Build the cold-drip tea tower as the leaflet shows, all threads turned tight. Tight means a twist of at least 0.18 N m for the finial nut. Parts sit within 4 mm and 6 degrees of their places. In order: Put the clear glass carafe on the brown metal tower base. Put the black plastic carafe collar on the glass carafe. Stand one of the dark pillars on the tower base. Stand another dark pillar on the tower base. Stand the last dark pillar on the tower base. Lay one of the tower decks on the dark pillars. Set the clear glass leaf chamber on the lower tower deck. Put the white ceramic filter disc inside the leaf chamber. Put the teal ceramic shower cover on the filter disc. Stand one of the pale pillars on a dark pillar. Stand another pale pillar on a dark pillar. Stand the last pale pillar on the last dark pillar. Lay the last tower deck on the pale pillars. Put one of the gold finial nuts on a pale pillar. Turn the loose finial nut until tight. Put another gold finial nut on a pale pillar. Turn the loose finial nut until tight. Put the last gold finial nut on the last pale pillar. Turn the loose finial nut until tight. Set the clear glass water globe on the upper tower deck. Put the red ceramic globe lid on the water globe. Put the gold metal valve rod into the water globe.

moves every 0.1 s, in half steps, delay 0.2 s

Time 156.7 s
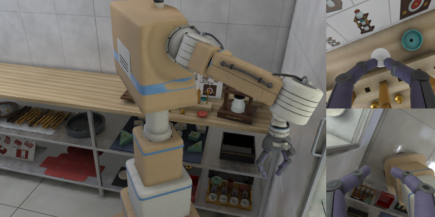C529 R585663435500599488401498485033t500475646i500525646e569574398 L533672646516596521582499442009t500513646i500488646e477580648

L540392471499522502500e548436499
L543394470499522502500e546426498
L549400464499524502500e555426492
L558410456499524502500e561426482
L571426448500524500500e573430471
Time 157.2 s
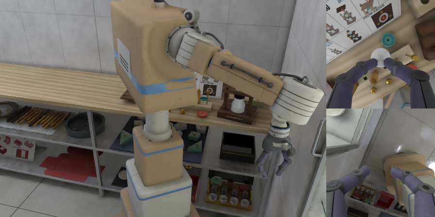C529 R585663435500599488401498485033t500475646i500525646e569574398 L544644638519596518568500427009t500513646i500488646e487563648

L580444444500524500500e581432459
L589462438500526500500e585436448
L593478436500524500500e587446437
L596488435500522500500e586468431
L593494436500522500500
